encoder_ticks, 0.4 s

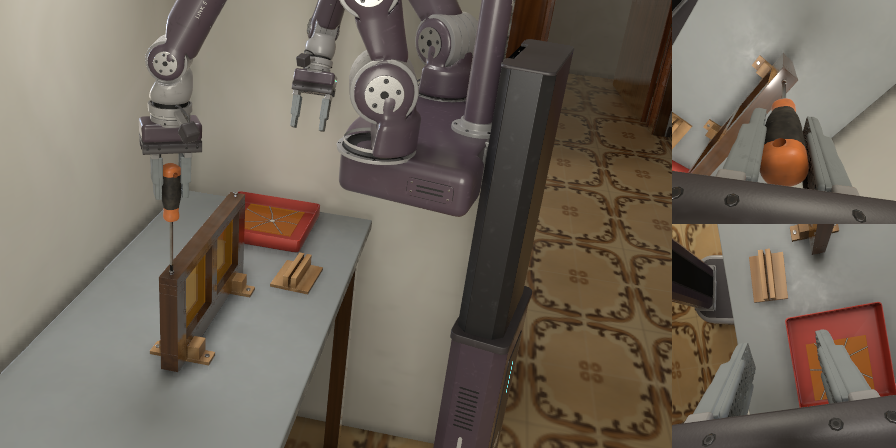R joints 27 42 15 103 30 41 25, 387 -272 313, -8 42 -91, 98 19 0, 57. L joints 22 14 33 105 0 28 -70, 371 317 370, 0 0 -100, 74 67 0, 33. Torso joints 935. Base. Camera -326 1354 928, 32 -84 -44, -92 -39 8
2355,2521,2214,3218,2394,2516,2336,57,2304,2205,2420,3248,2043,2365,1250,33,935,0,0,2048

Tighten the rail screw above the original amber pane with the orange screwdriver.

2355,2521,2214,3218,2394,2516,2336,57,2305,2209,2420,3246,2046,2363,610,0,935,0,0,2048
